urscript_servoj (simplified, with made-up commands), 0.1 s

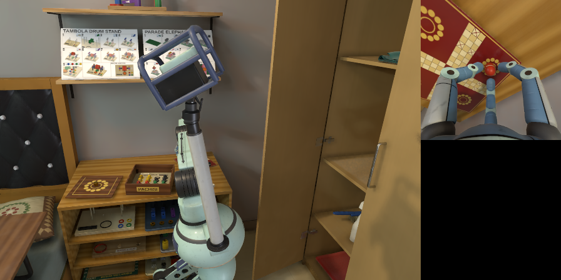R joints 96 72 32 18 78 -37, -75 -710 36, 12 -1 -99, 45 -89 6, 31, tips 0 -24 146, 20 12 147, -20 12 147. Torso joints 169. Base. Camera 86 1085 858, -18 -91 -36, -98 19 1
servoj([1.6767, 1.2499, 0.5600, 0.3189, 1.3686, -0.6409])
rq_move(199)
set_thumb([0.000, -0.024, 0.146])
set_index([0.020, 0.012, 0.147])
set_middle([-0.020, 0.012, 0.147])
set_torso([0.169])
set_base([0.000, 0.000, 0.0000])

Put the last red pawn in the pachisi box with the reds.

servoj([1.6743, 1.2564, 0.5723, 0.3203, 1.3489, -0.6448])
rq_move(218)
set_thumb([0.000, -0.019, 0.146])
set_index([0.015, 0.009, 0.147])
set_middle([-0.015, 0.009, 0.147])
